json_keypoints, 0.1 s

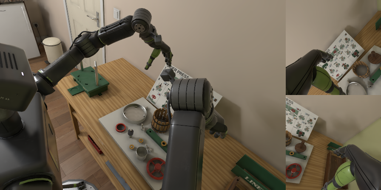R 489 -225 462, 0 0 -100, 100 0 0, 96, tips 15 -12 123, 21 106 124, 4 106 125, -13 107 122, -28 104 102. L 581 144 447, 0 0 -100, -100 0 0, 96, tips 15 12 123, 21 -106 124, 4 -106 125, -13 -107 122, -28 -104 102. Base. Camera 185 -396 856, 39 63 -67, 89 -43 12
{"right": {"points": [489.6, -225.2, 581.6, 431.2, -224.7, 461.9, 547.2, -224.8, 461.4], "thumb": [15.0, -12.0, 123.1], "index": [21.1, 105.6, 124.2], "middle": [4.0, 106.3, 125.3], "ring": [-12.5, 106.7, 121.6], "little": [-28.1, 104.4, 102.2]}, "left": {"points": [581.2, 143.8, 567.3, 522.6, 144.2, 447.6, 638.6, 144.3, 447.1], "thumb": [15.1, 12.0, 123.1], "index": [21.1, -105.6, 124.2], "middle": [4.0, -106.2, 125.3], "ring": [-12.5, -106.9, 121.5], "little": [-28.1, -104.4, 102.2]}, "base": [0.0, 0.0, 0.000]}

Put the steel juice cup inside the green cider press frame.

{"right": {"points": [488.3, -223.7, 582.4, 430.0, -223.3, 462.6, 546.0, -223.4, 462.3]}, "left": {"points": [580.4, 145.5, 567.8, 521.9, 145.6, 448.1, 637.9, 145.8, 447.6]}, "base": [15.3, -23.9, -0.009]}
